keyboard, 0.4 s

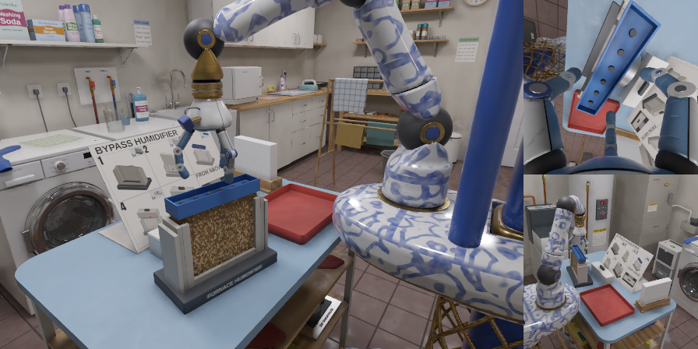R -105 219 635, 0 100 0, -68 0 73, 94, tips 0 -55 147, 48 28 147, -48 28 147. Base. Camera 1294, 0 34 94, 100 1 0

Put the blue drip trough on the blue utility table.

> f38 w1
